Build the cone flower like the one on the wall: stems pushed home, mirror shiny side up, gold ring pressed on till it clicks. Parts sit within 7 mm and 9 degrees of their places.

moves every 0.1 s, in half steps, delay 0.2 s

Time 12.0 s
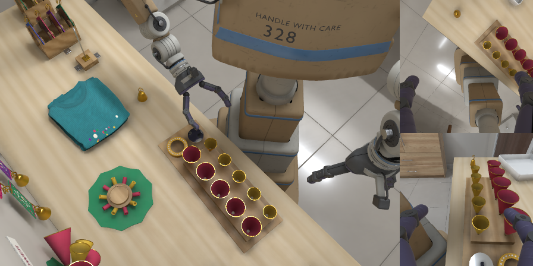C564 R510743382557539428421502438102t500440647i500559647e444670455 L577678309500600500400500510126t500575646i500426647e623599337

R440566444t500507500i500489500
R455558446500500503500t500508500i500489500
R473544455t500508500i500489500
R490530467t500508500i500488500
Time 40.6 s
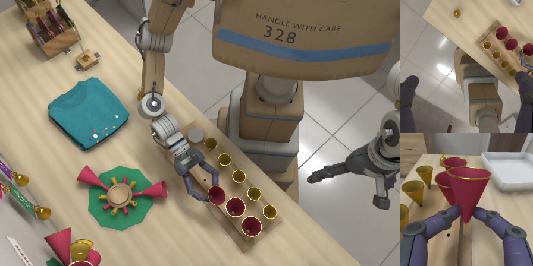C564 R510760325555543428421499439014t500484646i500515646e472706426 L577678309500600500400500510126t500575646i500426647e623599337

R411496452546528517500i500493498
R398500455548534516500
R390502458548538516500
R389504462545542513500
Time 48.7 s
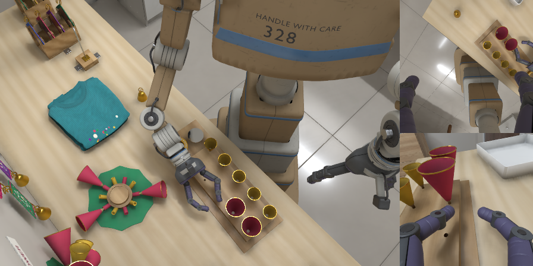C564 R512770323557536426418516444030t500476646i500523647e483710416 L577678309500600500400500510126t500575646i500426647e623599337

R524498497477492498500
R511498497489496501500
R507498498
hold
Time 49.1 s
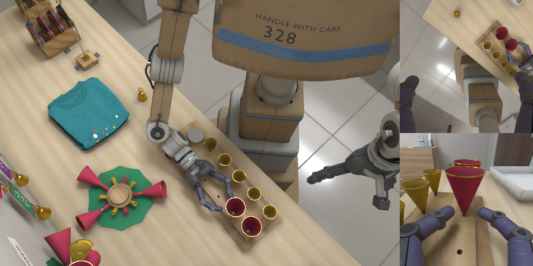C564 R522770323565516425424500434030t500476646i500523647e480709403 L577678309500600500400500510126t500575646i500426647e623599337

hold
hold
hold
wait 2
R503498500
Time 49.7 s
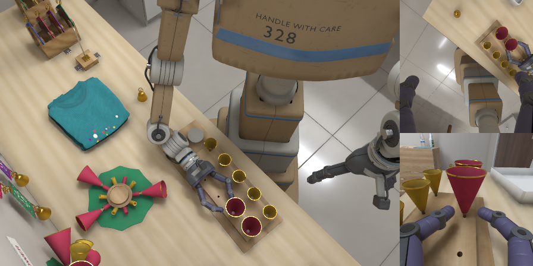C564 R522770323565516426425500434030t500476646i500523647e480709401 L577678309500600500400500510126t500575646i500426647e623599337

hold
hold
hold
R507498495
R514498491i500499500
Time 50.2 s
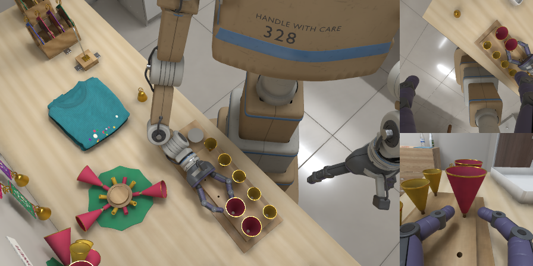C564 R522771322565516426425500434030t500476646i500523647e480709400 L577678309500600500400500510126t500575646i500426647e623599337

R516498488t500504499i500494499
R518500486t500501500i500499500
R516500485t500504499i500495499
R514500488t500500501i500501501
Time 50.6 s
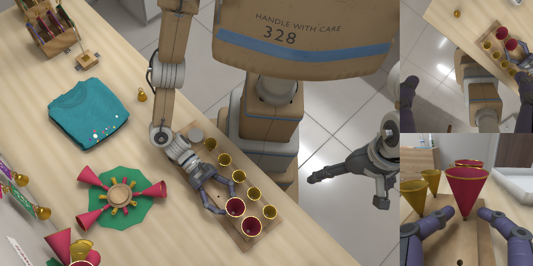C564 R525771320565516426425500434028t500477646i500522646e481708398 L577678309500600500400500510126t500575646i500426647e623599337

R508498494
hold
Ri500501500
Rt500506500i500494500
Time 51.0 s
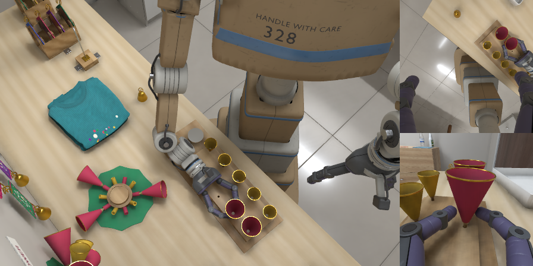C564 R527772318565516426425500434025t500478646i500520647e483707393 L577678309500600500400500510126t500575646i500426647e623599337

hold
Rt500506500
Rt500503499i500496498
Rt500504498i500493497
hold
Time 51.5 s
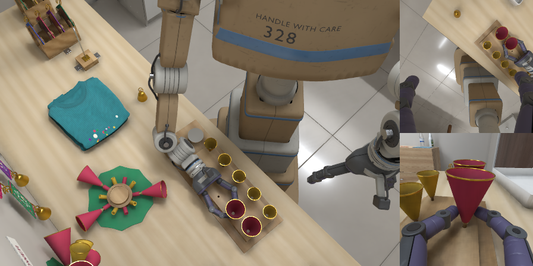C564 R527772318565516426425500434019t500482647i500518648e483707393 L577678309500600500400500510126t500575646i500426647e623599337

R503494503t500506498i500491498
R504486501
R504478501t500506498
R502470504i500491497
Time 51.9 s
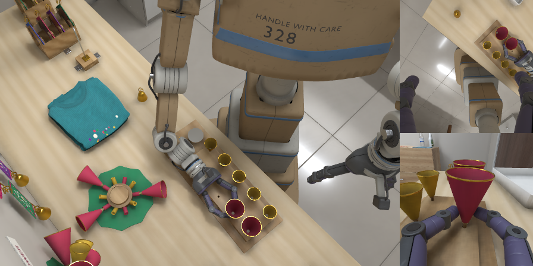C564 R527771318565516426425500434017t500483646i500517647e483708394 L577678309500600500400500510126t500575646i500426647e623599337

R500468503t500506498
R500472503
R501480501
hold
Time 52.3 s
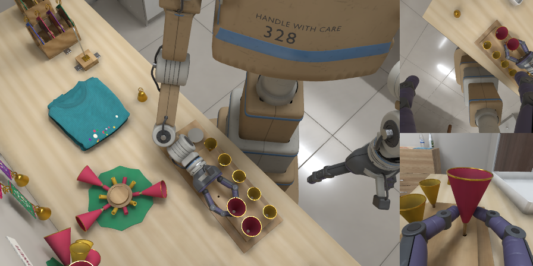C564 R527767318565516426425500434016t500484646i500516647e485710403 L577678309500600500400500510126t500575646i500426647e623599337

hold
R500496503
hold
hold
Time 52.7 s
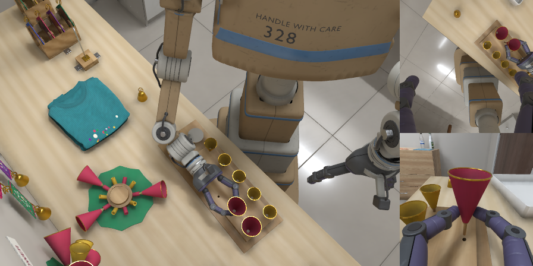C564 R527764317565516426425500434015t500484646i500516647e485710405 L577678309500600500400500510126t500575646i500426647e623599337

hold
R501492501
R499486499
R488480492501500499500
R471476482505500497500
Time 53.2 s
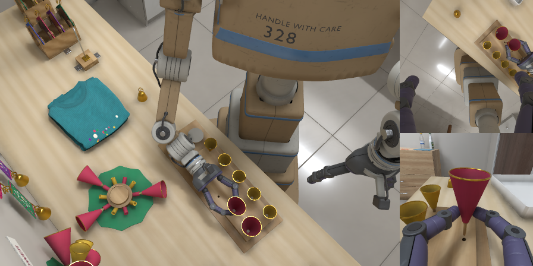C564 R527764318565516426425500434014t500485646i500515647e485710406 L577678309500600500400500510126t500575646i500426647e623599337

R440480465514502499500
R414488452526506504500
R394498451536508514500
R381506453542508519500
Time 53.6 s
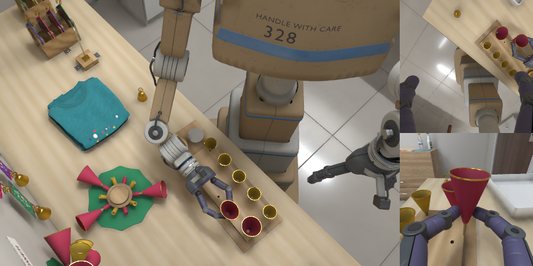C564 R522760314565518426425503434014t500485646i500515647e482709405 L577678309500600500400500510126t500575646i500426647e623599337

R373510459545510524500
R371516467548510530500
R373520480549510533500
R376522491549510538500
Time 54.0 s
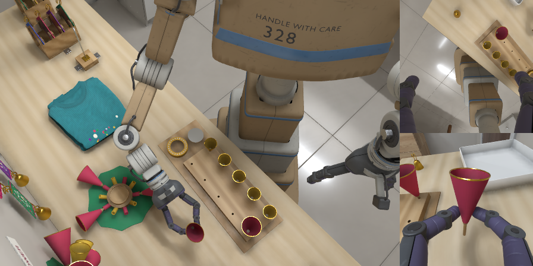C564 R497762304558544431420512441013t500485646i500515647e470705397 L577678309500600500400500510126t500575646i500426647e623599337

R385522502550508543500
R404520514548506543500
R428516521542504540500
R456512522534502534500
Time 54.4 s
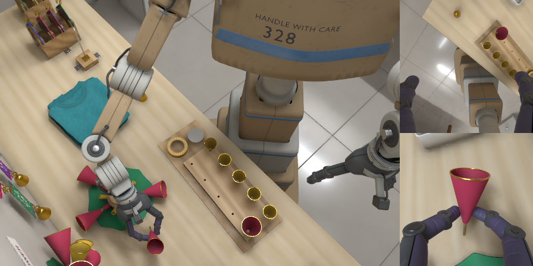C564 R466769300534582454412509453013t500485646i500515647e459695383 L577678309500600500400500510126t500575646i500426647e624599337

R481506521524502521500
R495502514513502512500
R500500508506500505500
hold
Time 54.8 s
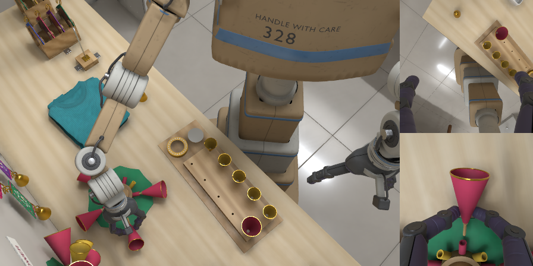C564 R453773305511597477410500457013t500485646i500515647e458689375 L577678309500600500400500510126t500575646i500426647e624599337

hold
R506494503
hold
hold
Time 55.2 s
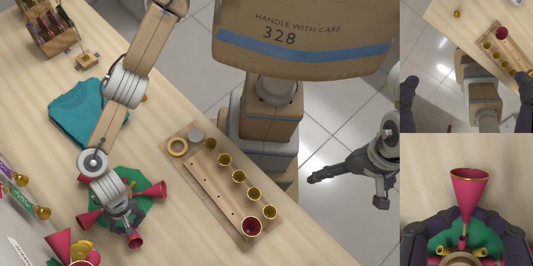C564 R453773306509597479410499457013t500485646i500515647e458689374 L577678309500600500400500510126t500575646i500426647e624599337

hold
hold
hold
R503496505
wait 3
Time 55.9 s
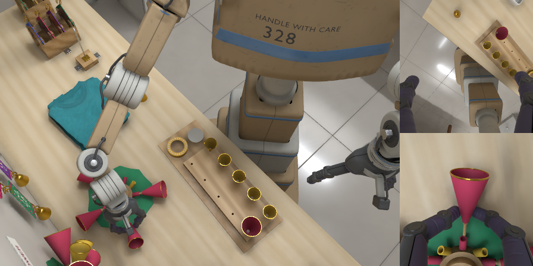C564 R453773306509597479410499456013t500485646i500515647e458689374 L577678309500600500400500510126t500575646i500426647e624599337

R502496504497500500500
R500498508
R499498513
R498500514
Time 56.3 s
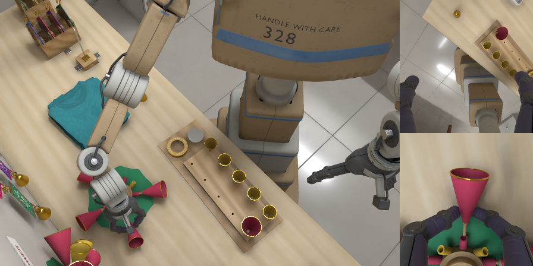C564 R453773306509597479410499456013t500485646i500515647e458690375 L577678309500600500400500510126t500575646i500426647e624599337

R497502516
R497500516499498499500
R497500516
R497502516500500500500
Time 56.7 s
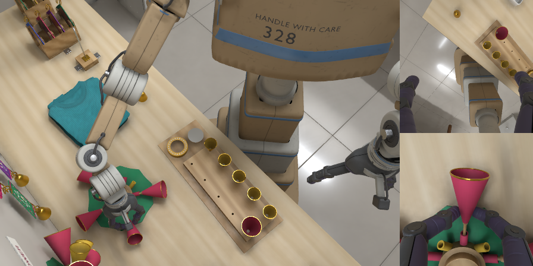C564 R452774309509597478410499456013t500485646i500515647e457691377 L577678309500600500400500510126t500575646i500426647e624599337

R498500511
R499498510
R500498508
hold
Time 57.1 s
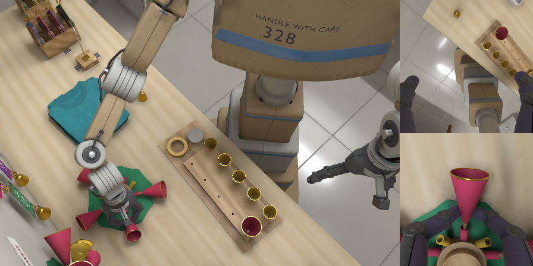C564 R451775311510597478410499456013t500485646i500515647e456691380 L577678309500600500400500510126t500575646i500426647e624599337

R502496504
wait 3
Rt500502499i500496498
Rt500499500i500499500
Rt500498500i500502500
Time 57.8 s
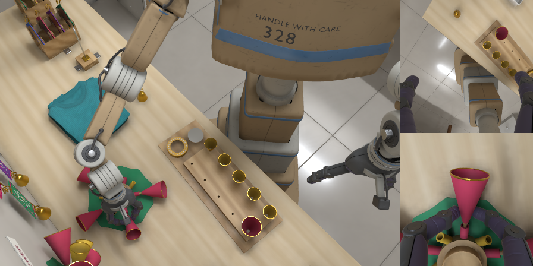C564 R450776312510597478410499456013t500485646i500515647e456692381 L577678309500600500400500510126t500575646i500426647e624599337

Rt500496500i500505500
Rt500493500i500509500
Ri500507500
hold
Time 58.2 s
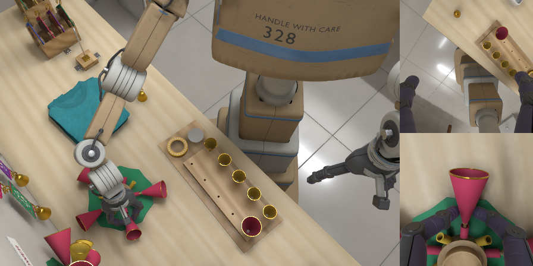C564 R450775312510597478410499456016t500483646i500516647e456692380 L577678309500600500400500510126t500575646i500426647e624599337

Ri500501500
R502492504
R500486506
R500474508
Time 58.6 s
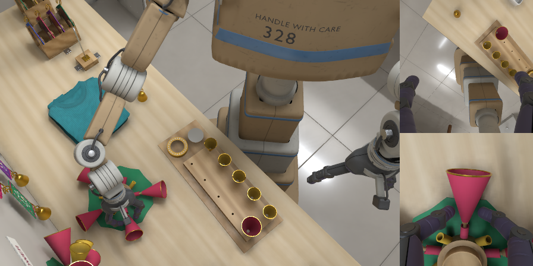C564 R450775312510597478410499456030t500476646i500523647e456692380 L577678309500600500400500510126t500575646i500426647e624599337

R501458511
R504452517490498493500
R516456525473494482500
R533462535463492472500t500501500i500499500
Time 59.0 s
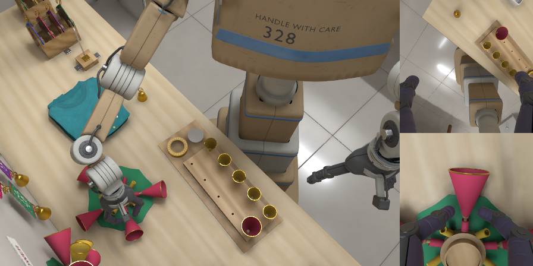C564 R450770313510597478410499456030t500476646i500523647e455692383 L577678309500600500400500510126t500575646i500426647e624599337

R548468546460492470500
R560476556460492470500e525534603
R572482567460492470500
R578492578459492471500
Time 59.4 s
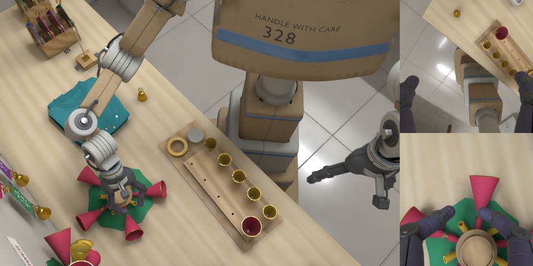C564 R456762320527586457413503452029t500477646i500523647e453697401 L577678309500600500400500510126t500575646i500426647e624599337

R581502589460494472500
R583508599459494474500
R585514603460494475500
R581520602463496478500
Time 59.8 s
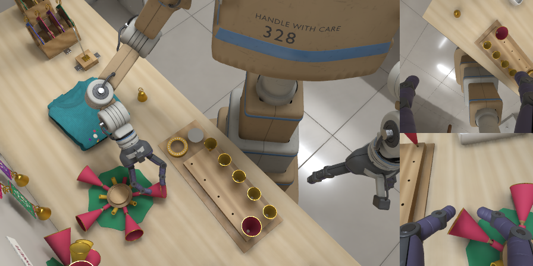C564 R473760335545563437416506445028t500477646i500522647e464703426 L577678309500600500400500510126t500575646i500426647e624599337

R579524603468496479500
R575526599474496484500
R573526595481496491500
R564522579489498498500
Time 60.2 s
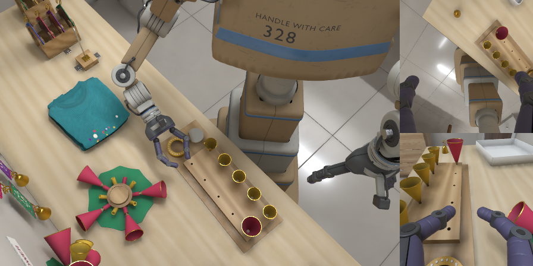C564 R491764357556536425419504441028t500477646i500522647e475702441 L577678309500600500400500510126t500575646i500426647e623599337

R550516555493498502500
R533510529
R519504509
R510500498
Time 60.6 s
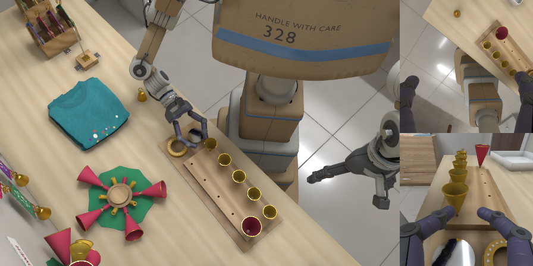C564 R503769373558526423420501440028t500477646i500522647e478701445 L577678309500600500400500510126t500575646i500426647e623599337

hold
hold
R501498501
hold
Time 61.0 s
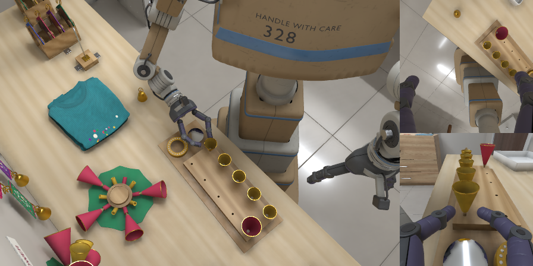C564 R506770375559526423421500439028t500477646i500522647e479701445 L577678309500600500400500510126t500575646i500426647e623599337

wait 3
R501498501
hold
R500498500
hold
hold
R510500495
R516502491i500499500
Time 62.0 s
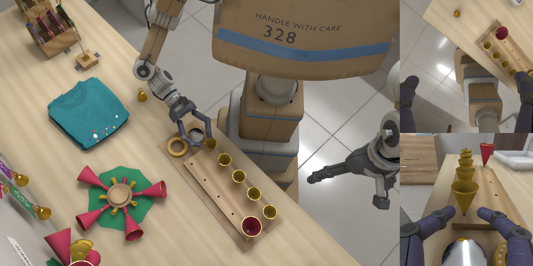C564 R506770375559526423421500439028t500477646i500522647e479701445 L577678309500600500400500510126t500575646i500426647e623599337

R518504486t500504499i500494498
R518504483t500500501i500499500
R516504485t500503499i500495499
R512502489t500499501i500502501
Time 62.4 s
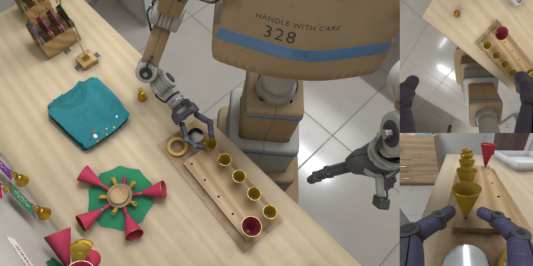C564 R509771372559526423421500439026t500478646i500521646e480702444 L577678309500600500400500510126t500575646i500426647e623599337

R508500494
R504498498
Ri500501500
Rt500506500i500495500
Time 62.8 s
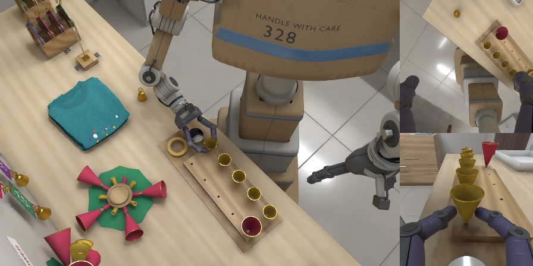C564 R511772370559526423421500439024t500479646i500520646e482703442 L577678309500600500400500510126t500575646i500426647e623599337

hold
Rt500506499i500495500
Ri500497499
Rt500504498i500495498
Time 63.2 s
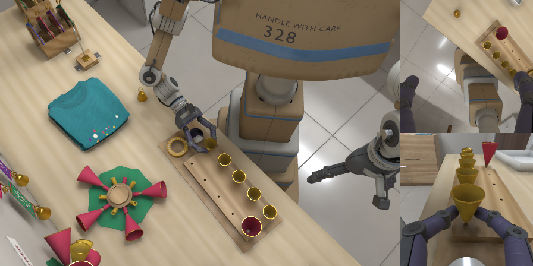C564 R511772370559526423421500439018t500483647i500517647e482703442 L577678309500600500400500510126t500575646i500426647e623599337

hold
R501496501t500504499i500494498
R501490501
R501484501
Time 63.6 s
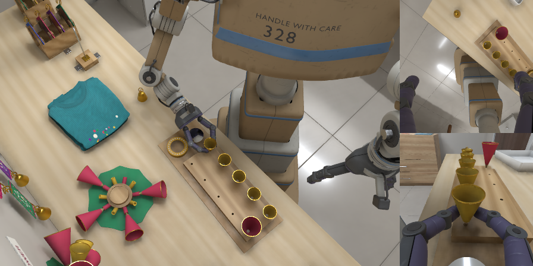C564 R511772370559526423421500439016t500484646i500517646e482703442 L577678309500600500400500510126t500575646i500426647e623599337

R501476501
R501468501
R501470501
R503476503
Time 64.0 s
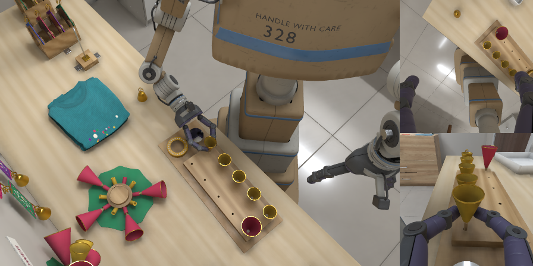C564 R511768370559526423421500439015t500485646i500516646e483702445 L577678309500600500400500510126t500575646i500426647e623599337

R501486501
hold
hold
R501492501
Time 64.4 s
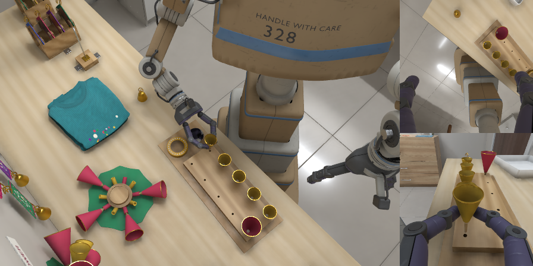C564 R511764370559526423421500439014t500485646i500516646e486700449 L577678309500600500400500510126t500575646i500426647e623599337

R497486500
R483482492504502501500
R465482482510506501500
R440488468522518496500e513502501
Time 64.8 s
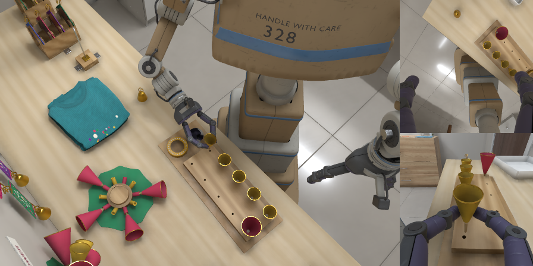C564 R510763369559526423421500439014t500485646i500516646e486700449 L577678309500600500400500510126t500575646i500426647e623599337

R417492455538530494500t500504499e517504493
R399494447545536492500e505508486
R389496444543540491500i500494498
R383498441541544491500
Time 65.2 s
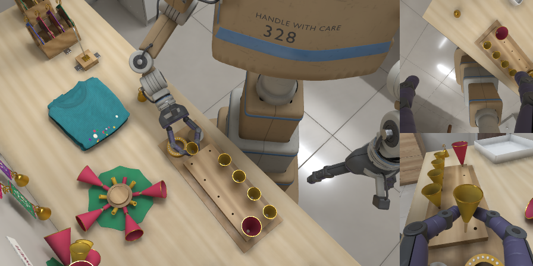C564 R495761361548541422412515454013t500485646i500516646e488700450 L577678309500600500400500510126t500575646i500426647e623599337

R382498440539548492500t500504498i500493498
R382498443539550492500
R381498444536554492500t500505498
R382498446532556494500
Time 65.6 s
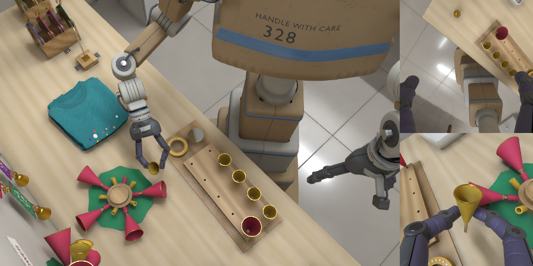C564 R468762348526563427405530493013t500486646i500515646e483703442 L577678309500600500400500510126t500575646i500426647e623599337

R381496447531560495500
R388496454530564497500
R396496458527566500500
R412498464521566503500
